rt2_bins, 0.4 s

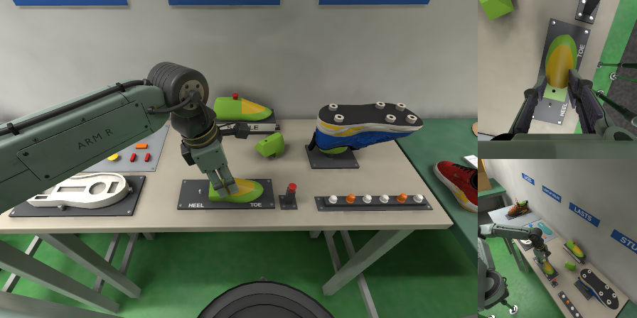R 525 144 59, 12 -21 -97, -85 -52 1, 39. Base. Head 17 47. Camera 232 23 469, 65 20 -73, 29 -96 0

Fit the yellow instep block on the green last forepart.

0 128 128 128 127 128 128 117 128 128 128 128 128
